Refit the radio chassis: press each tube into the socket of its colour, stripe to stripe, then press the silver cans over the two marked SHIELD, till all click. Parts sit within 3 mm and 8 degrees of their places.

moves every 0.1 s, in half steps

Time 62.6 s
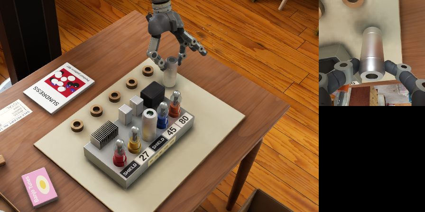C549 R523753520522590463586500551037t500469675i530614665m500529677r470613666e483604584

R485434471500504500500i500492506r500492505
R479416452500510500500i500492505r500496503
R477406440500516500500i500492505r500497502
R474404435500522500500i500496502r500496502
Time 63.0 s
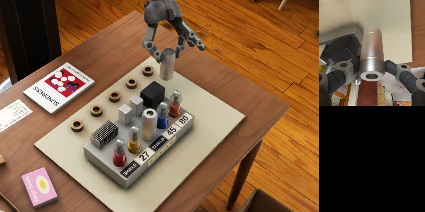C549 R518734510519590461590500543037t500469675i530605672m500529677r470608670e472591580

R473406430500526500500i500495503r500499501
R474410427501528502500r500499500e460468497
R470420420501528502500i500495502r500498501e471480494
R467432414498528501500i500498501r500498501e480486483
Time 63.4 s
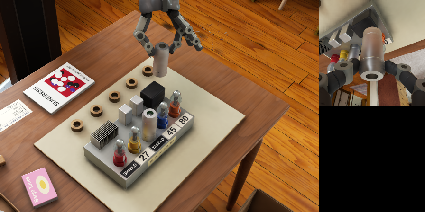C549 R511715493510590459597500524037t500469675i530600674m500529677r470604672e462583578

R462444403498528501500i500498501r500496502e491496471
R460458397500528500500i500497501
R459476392500528500500
R457488391500526500500r500497501
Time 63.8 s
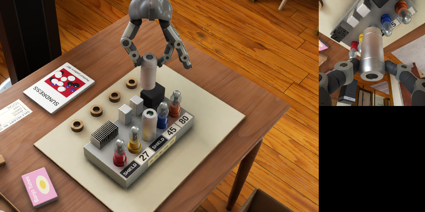C549 R502707470501591458600500502037t500469675i530597676m500529677r470601674e461584569

R457496391500526500500i500498501r500497501
R456500389498526501500i500498501r500496501
R456506389498520501500r500496502
R456510389499516498500
